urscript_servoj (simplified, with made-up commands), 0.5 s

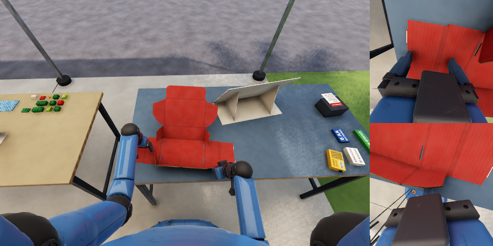R joints 1 -17 111 18 -76 -23, 399 -154 810, 32 30 -90, 38 -91 -17, 0. L joints 3 11 83 1 -86 -8, 534 238 796, 14 -1 -99, -8 -100 0, 93. Torso joints 717. Base. Head 0 54. Camera 100 -1 1634, 59 0 -81, 0 -100 0
right: servoj([0.0193, -0.2966, 1.9418, 0.3199, -1.3225, -0.4093])
right: rq_move(255)
left: servoj([0.0598, 0.1959, 1.4401, 0.0198, -1.5005, -0.1417])
left: rq_move(2)
set_torso([0.717])
set_base([0.000, 0.000, 0.0000])
set_head([-0.0014, 0.9433])

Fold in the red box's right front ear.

right: servoj([-0.0454, -0.0573, 1.7753, 0.3156, -1.5062, -0.1589])
left: servoj([0.0601, 0.1957, 1.4166, 0.0202, -1.4757, -0.1419])
set_base([0.000, 0.000, -0.0001])
set_head([0.0005, 0.9429])
